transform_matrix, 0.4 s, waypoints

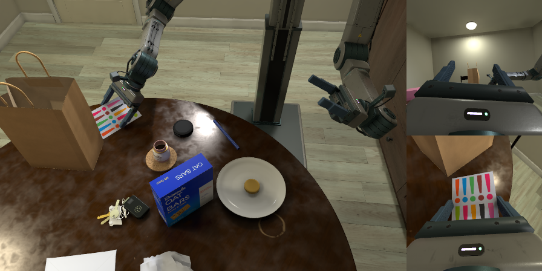R 524 -617 28, 39 -57 -72, -65 -72 22, 102. L 631 5 275, 0 -87 50, -98 -9 -16, 90. Camera 1231 -203 820, -62 -9 -78, -11 99 -3
right matrix: 0.645 -0.655 0.395 0.524 -0.386 -0.724 -0.571 -0.617 0.660 0.216 -0.720 0.028; gripper: 0.102
left matrix: -0.186 -0.982 -0.001 0.631 0.492 -0.092 -0.866 0.005 0.850 -0.162 0.501 0.275; gripper: 0.090

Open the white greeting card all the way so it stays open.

right matrix: 0.784 -0.572 0.241 0.531 -0.241 -0.638 -0.731 -0.610 0.572 0.515 -0.638 0.039
left matrix: -0.185 -0.983 -0.003 0.631 0.493 -0.090 -0.865 0.004 0.850 -0.161 0.501 0.275
